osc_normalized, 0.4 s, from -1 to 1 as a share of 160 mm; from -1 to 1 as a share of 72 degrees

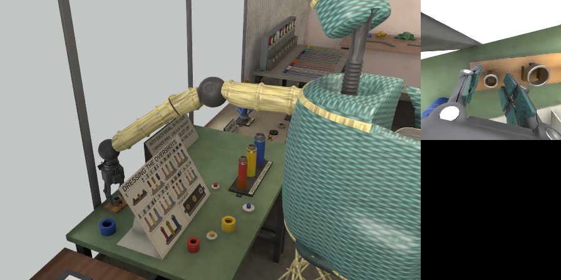R 900 160 50, -1 -1 -100, -31 -95 1, 48. Base. Camera -237 1031 1064, 52 -71 -47, -81 -59 0

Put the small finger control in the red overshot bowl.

[0.001, -0.002, -0.013, 0.000, 0.000, 0.000, 0.14, 0.000, 0.000, 0.000]
